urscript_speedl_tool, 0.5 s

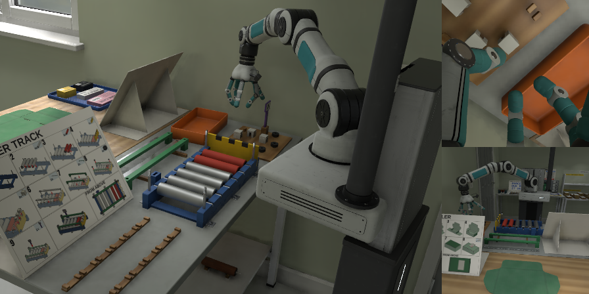R 122 602 1714, -5 99 -13, -86 2 50, 42, tips 0 -29 147, 113 -37 129, 17 23 147, -17 24 147, -113 -37 129. Base. Camera 756, 3 42 91, 100 -7 0

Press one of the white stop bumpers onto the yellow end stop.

speedl(in_tool([-0.023, 0.008, 0.161, 0.00, 0.01, -0.16]), a=5)
rq_move(187)
set_thumb([0.000, 0.000, 0.000])
set_index([0.000, 0.000, 0.000])
set_middle([0.000, 0.000, 0.000])
set_ring([0.000, 0.000, 0.000])
set_little([0.000, 0.000, 0.000])
set_base([0.000, 0.000, 0.000])
